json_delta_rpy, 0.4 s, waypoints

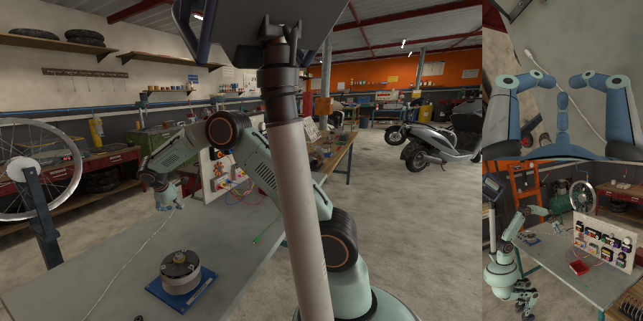R 605 35 891, 29 -45 -84, -56 64 -53, 22, tips 0 -19 133, 16 9 133, -16 10 132. Base. Camera -187 489 1333, 63 -72 -28, -76 -65 -5

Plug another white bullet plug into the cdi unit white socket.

{"arm": {"position": {"x": 83.4, "y": -62.6, "z": -28.7}, "rotation": {"roll": -1.0, "pitch": -6.1, "yaw": -10.5}, "thumb": {"thumb_x": 0.0, "thumb_y": 0.4, "thumb_z": 0.3}, "index": {"index_x": 0.3, "index_y": 0.1, "index_z": 0.2}, "middle": {"middle_x": -0.1, "middle_y": 0.4, "middle_z": 0.7}}, "base": {"forward": 0.1, "left": -0.2, "turn_left": 0.0}}
